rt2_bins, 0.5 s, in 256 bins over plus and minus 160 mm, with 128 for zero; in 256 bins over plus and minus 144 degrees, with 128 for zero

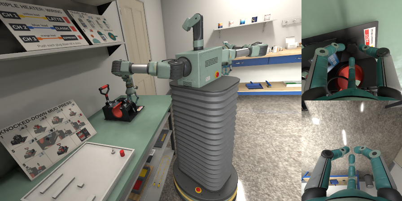R 104 -587 978, 0 0 -100, 100 -6 0, 14, tips 0 -15 147, 13 8 146, -13 7 146. L 540 269 891, 0 0 -100, -70 -72 0, 39, tips 0 28 147, 24 -14 146, -24 -14 146. Base. Camera -535 843 1372, 75 -54 -38, -63 -76 -15

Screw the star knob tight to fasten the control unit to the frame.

0 128 128 128 128 128 128 229 128 128 128 128 128 128 128 128 128 128 128 112 128 128 128 185 128 128 128 128 128 128 128 128 128 128 128 128
